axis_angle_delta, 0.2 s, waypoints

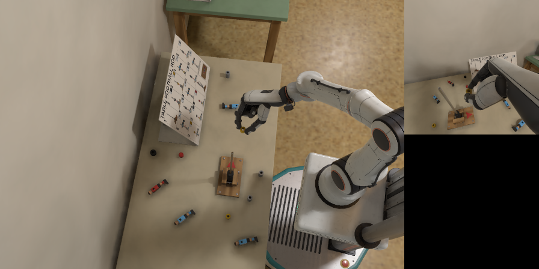R 445 -119 367, 22 59 -78, 94 -35 1, 5, tips 22 48 176, 22 83 177, 10 65 89, -14 61 79, -31 59 72. Base. Camera 404 454 1759, 12 -34 -93, -97 -25 -4

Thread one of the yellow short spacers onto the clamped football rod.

position: 0.9 4.8 3.4; rotation: 0.15 -0.06 0.99 6.1; gripper: 0.0; thumb: 0.1 1.5 -0.5; index: 0.2 -1.4 -0.5; middle: 0.0 0.0 0.0; ring: 0.0 0.0 -0.1; little: 0.1 -0.1 0.0
base: 0.0 0.0 0.0
